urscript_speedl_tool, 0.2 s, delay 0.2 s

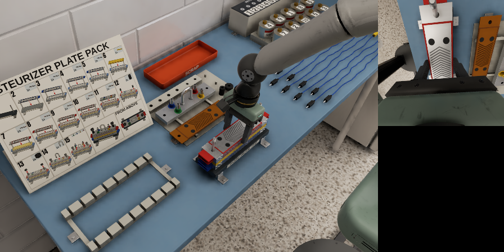R 166 773 695, -6 100 -6, -70 0 71, 58. Base. Camera 1724, 3 73 68, 100 -4 0

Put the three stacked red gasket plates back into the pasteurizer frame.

speedl(in_tool([0.002, 0.002, 0.001, 0.00, 0.00, 0.00]), a=5)
rq_move(87)
set_base([0.000, 0.000, 0.00])
